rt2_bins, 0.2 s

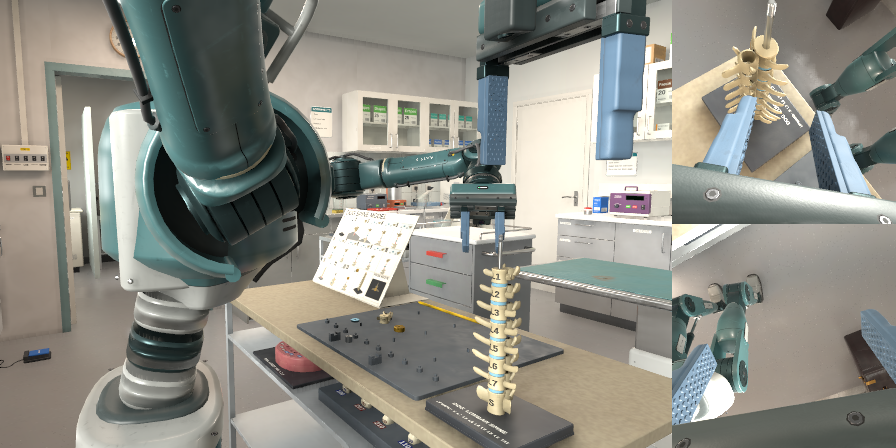R 258 -384 1255, 0 0 -100, 0 -100 0, 110. L 471 -14 1121, -40 -59 -71, -83 56 0, 42. Base. Camera -1 -672 1233, 31 95 -10, 95 -31 -1

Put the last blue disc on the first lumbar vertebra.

0 128 128 128 128 128 128 0 124 162 115 128 128 143 158 128 128 128
